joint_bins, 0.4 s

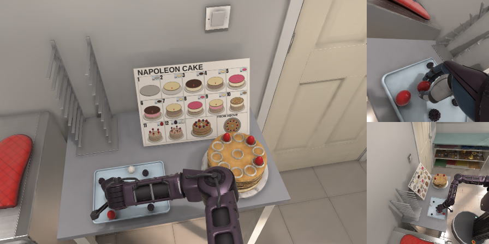R joints 81 4 -105 95 43 -60 74, 462 161 839, 0 0 -100, 83 56 0, 21, tips 12 23 105, 21 56 106, 5 56 105, -9 33 53, -18 33 47. Torso joints 630. Base. Camera 43 -89 1721, 65 3 -76, 3 -100 -1

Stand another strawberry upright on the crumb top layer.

145 161 139 159 146 123 115 19 128 128 128 128 128 128 128 128 128 128 128 128 128 128 128 128 128 128 128
